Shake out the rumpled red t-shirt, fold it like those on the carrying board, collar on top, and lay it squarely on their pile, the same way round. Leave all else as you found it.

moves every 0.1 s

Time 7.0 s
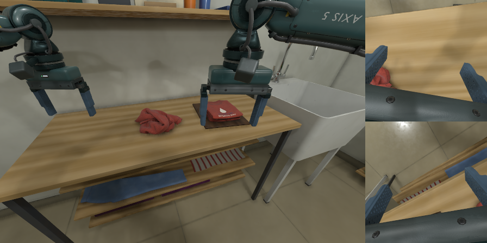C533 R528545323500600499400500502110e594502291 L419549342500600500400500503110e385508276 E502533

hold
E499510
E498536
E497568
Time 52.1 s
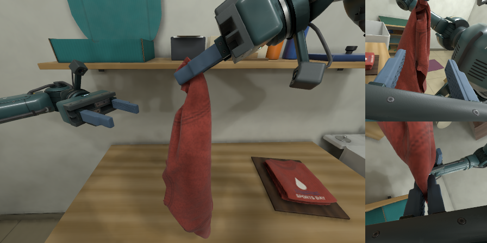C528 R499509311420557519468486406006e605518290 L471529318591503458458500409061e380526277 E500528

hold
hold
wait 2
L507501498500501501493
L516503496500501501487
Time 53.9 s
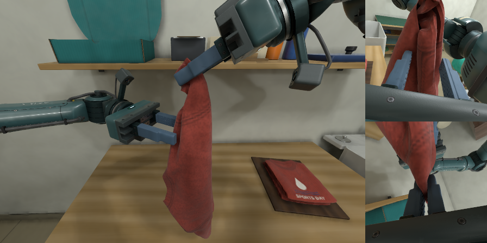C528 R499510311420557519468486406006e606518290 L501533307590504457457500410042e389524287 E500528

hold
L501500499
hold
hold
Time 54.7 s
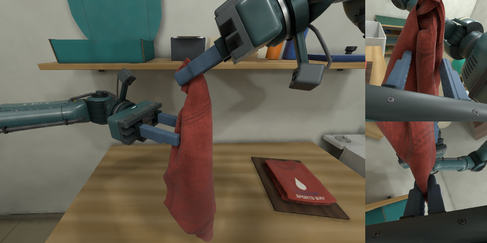C528 R499510311420557519468486406006e606518290 L502533306590504457457500410042e389524287 E500528

hold
hold
hold
hold
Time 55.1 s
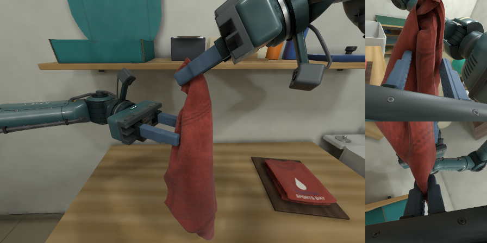C528 R499510311420557519468486406006e606518290 L502533306590504457457500410042e389524287 E500528

hold
hold
hold
hold
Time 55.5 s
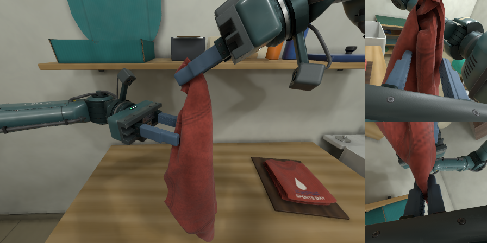C528 R499510311420557519468486406006e606518290 L502533306590504457457500410042e389524287 E500528

hold
hold
hold
hold
hold
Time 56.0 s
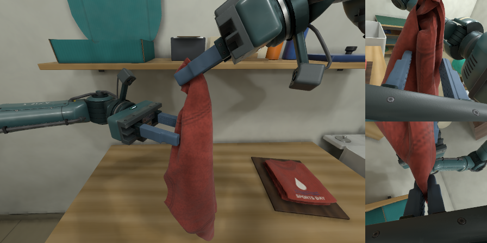C528 R499510311420557519468486406006e606518290 L502533306590504457457500410042e389524287 E500528

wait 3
L501500500500500500490
L501500500500500500490
L502500499500500500490
L502500499500500500490
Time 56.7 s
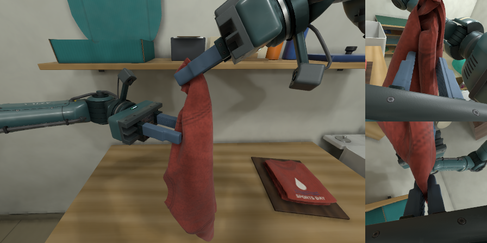C528 R499510311420557519468486406006e606518290 L502533306590504457457500410032e390524288 E500528

L501500499500500500490
L500500500500500500490
L500500500500500500490
L500500500500500500493
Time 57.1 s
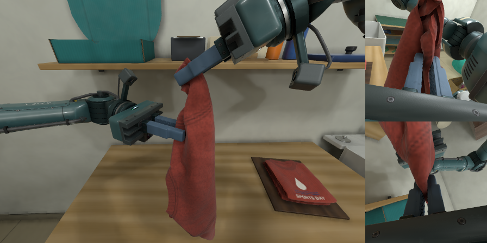C528 R499510311420557519468486406006e606518290 L502533306590504457457500410012e390524288 E500528

L500500500500500500494
hold
hold
hold
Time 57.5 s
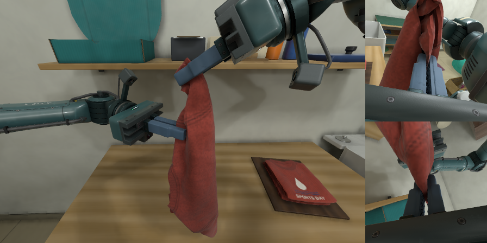C528 R499510311420557519468486406006e606518290 L502533306590504457457500410003e390524288 E500528

hold
hold
hold
hold
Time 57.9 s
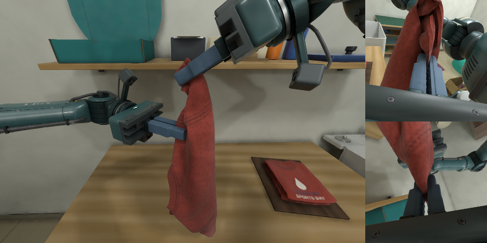C528 R499510311420557519468486406006e606518290 L502533306590504457457500410003e390524288 E500528

hold
hold
hold
hold
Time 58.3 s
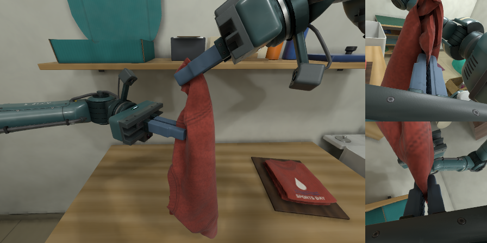C528 R499510311420557519468486406006e606518290 L502533306590504457457500410003e390524288 E500528

hold
hold
hold
hold
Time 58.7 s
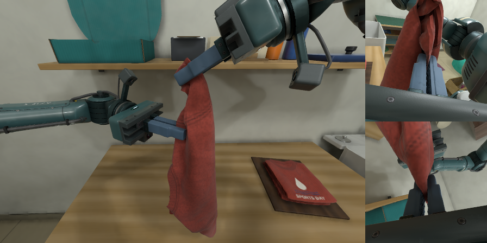C528 R499510311420557519468486406006e606518290 L502533306590504457457500410003e390524288 E500528

hold
hold
hold
hold
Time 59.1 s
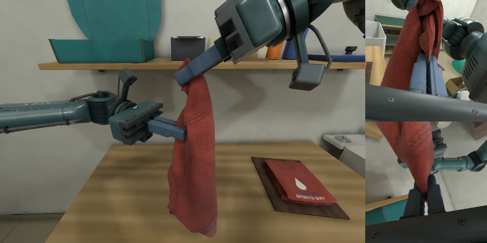C528 R499510311420557519468486406006e606518290 L502533306590504457457500410003e390524288 E500528

hold
hold
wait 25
R501499499500500500507
R503497499500500500520
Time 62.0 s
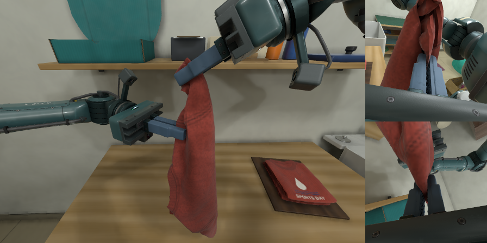C528 R499510311420557519468486406009e606518290 L502533306590504457457500410003e390524288 E500528

R505495499
R506495498500500500522
R507496498
R508497499499500500508
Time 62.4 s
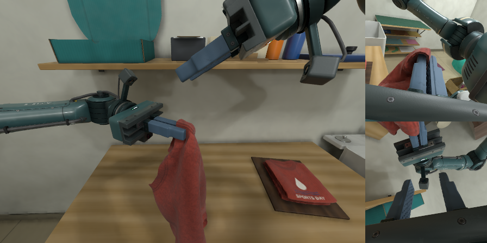C528 R501508311420557519468486406040e607518289 L502533306590504457457499410003e390524288 E500528

R511498500496502501500
R514499500493503503504 L500500501500500501500
R519500500492504504500 L500499501499497505500e499490495
R523501501492505505503 L500498502498494509500
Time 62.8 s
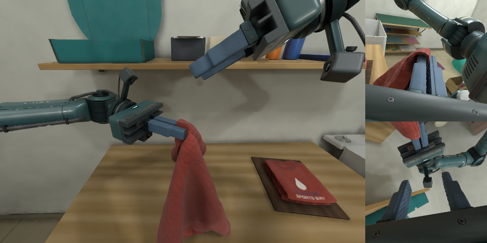C528 R507507311419555517465477409047e611520286 L502533306591506459459498409003e390522287 E500528

R526501501492505505500 L499495503498492511500
R528501501491504504503e519512482 L498494505498492511500
R530502502491504504500e518510480 L497491506498491511500
R530502502491504504504 L497490506498491511500
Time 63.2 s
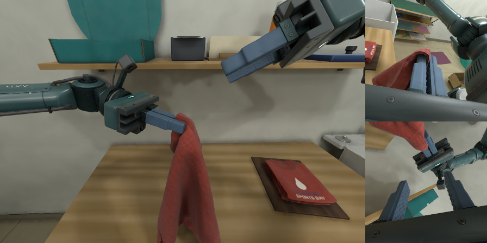C528 R519508311416552516461463416053e619526279 L502530309593520469471489405003e388514282 E500528

R528502502491505504500 L497488506498492512500
R526502502492505504503 L496488507497492512500
R523502502492504504500 L496488507497492511500e506474485
R519502502491504504500 L496489506498492511500
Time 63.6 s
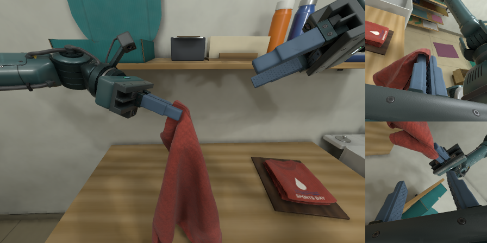C528 R531508312414548516458450424060e625531271 L500525311591535480485481403003e390503276 E500528

R516503502489504504500 L497490506498492511500
R514504501488505504500 L497492506497492510500
R513505502487505504500 L497493506494490508500
R512505502487505504500 L498493506492487505500
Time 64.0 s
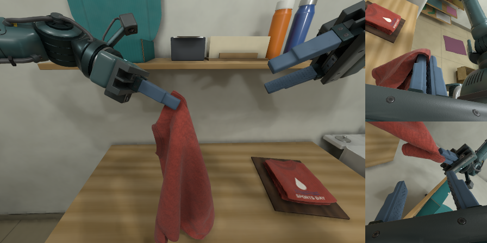C528 R536510312412546514457437435060e627533267 L499521314588546488499477403003e393495270 E500528

R511506503487505505500 L498493506491486503500e499494490
R511507503487504505500 L498493505491486502500e497498493
R511508503487504504500 L498493506491486502500e498497493
R511509503487504504500 L499494505491486502500e500495492
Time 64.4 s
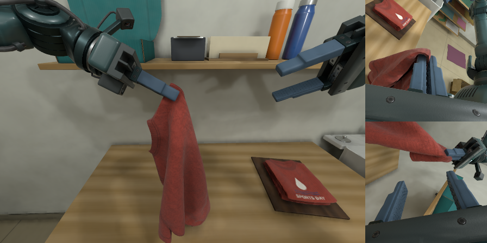C528 R542513314410542511458422454060e630536262 L498518317587550501522463410003e393493266 E500528

R511509504487505504500 L498495505491486503500e501495492
R510510504487505504500 L498494505491486503500e502494492
R509510504487505504500 L498494506490486502500e503493493
R509510504487504505500 L498494506490485502500e503493493
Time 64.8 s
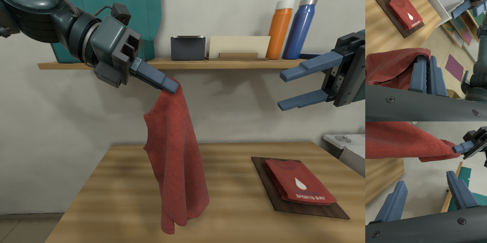C528 R546517315408538510460412473060e631538258 L497516319584554511541452422003e393490263 E500528

R509511504487504505500 L497495505491485502500e504493493
R508511504487505504500 L498495505491486503500e505492493
R507511504487505504500 L498496505491486503500e506491494
R507511504487505504500 L498496505491486503500e507491494
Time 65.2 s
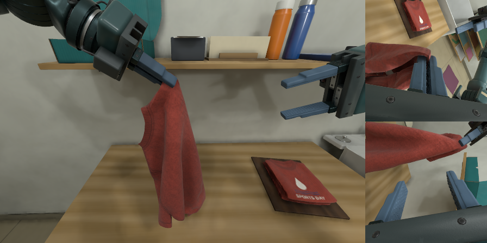C528 R550522317406534509466406494060e632539254 L496513321578559521558445440003e395487260 E500528

R506511504487504504500 L497496504491486502500e507492494
R504511504487504504500 L497496504490485502500e508492495
R503510504487505504500 L498496505490485502500e509492496
R503510503487505504500 L498496505491486503500e509492497
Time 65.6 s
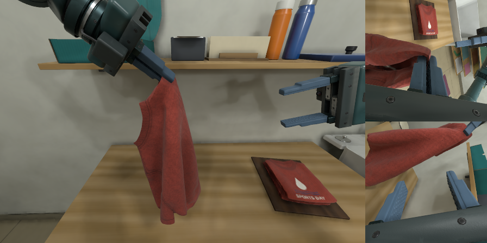C528 R552526319405530509472405515060e633540252 L495512323571565528570440462003e399483258 E500528

R503510503487505505500 L498497504491486503500e510492498
R501509503487504505500 L498497504491486502500e509493499
R500509503487503503500 L499497504492486499500e505497499
R500509502487502502500 L500496505494486496500e501499499
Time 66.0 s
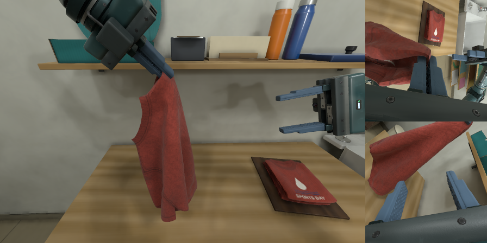C528 R552530320404526510479409534060e633541250 L494510325563570533577438485003e402480257 E500528

R499510502486501502500 L500495505496486494500e499500499
R499510502486501503500 L501495505496487494500e499499498
R499511502487502503500 L501495505496487494500e501499499
R499511502487502502500 L501496505495486495500e502499499
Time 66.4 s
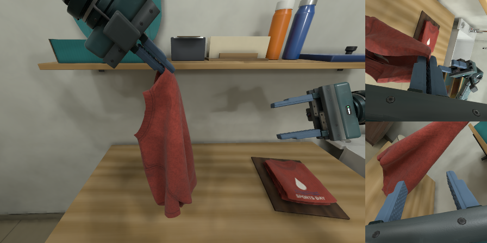C528 R552535321403524507483417553060e633542251 L494509327561567541572431505003e402480257 E500528

R499511502486501502500 L501496505495486495500e503498499
R499511503486501502500 L502496505496486494500e503497499
R499511503487502503500 L502496505496487494500e503497498
R498511502487502503500 L501496504495487494500e504497498
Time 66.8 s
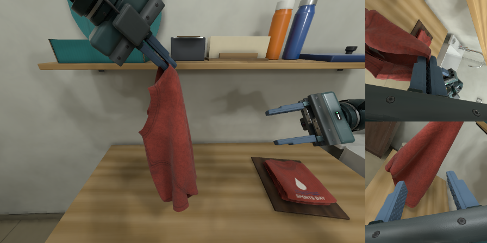C528 R551539322402522504487429569060e633543252 L495507329558566549564427523003e403479256 E500528

R498511501487501502500 L501497504495486494500e505497498
R498511502487501502500 L501497504496486494500e505497499
R499511502487501503500 L501498504496487495500e505497499
R499510502486502503500 L500498503496487495500e505497499
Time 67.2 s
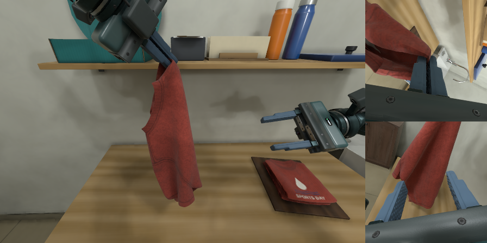C528 R551544323402519502491443582060e633544253 L495506331553564555551424540003e405478256 E500528

R499509502486502502500 L499498502496486494500e504497498
R498509501487501502500 L499499502495486494500e504497499
R498508501487501502500 L499499502495488494500e502499501
R499507502487501502500 L500500501496490493500e499501503
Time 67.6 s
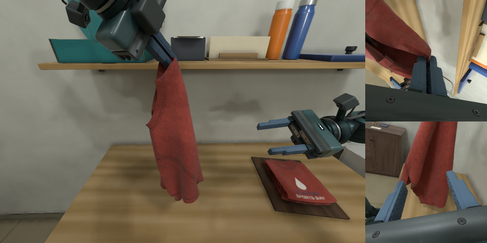C528 R550548323401516501494461592060e633545254 L495505332547564561535423554003e407477255 E500528

R499507502486502503500 L500500500496490492500e497502503
R499506501486502503500 L499500500496490492500e498503503
R499505500487501502500 L499499501496491493500e498503504
R499503501487501502500 L500499501497491493500e498503504
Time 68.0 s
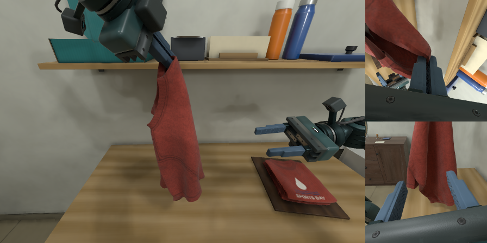C528 R550550324401512500498480598060e632545254 L495505332545563563519424562003e406478257 E500528

R499502501487502503500 L499500501497490492500e498503505
R500501500488502502500 L500500500496491493500e498503504
R500500500492501501500 L500499500497495496500
R500500500
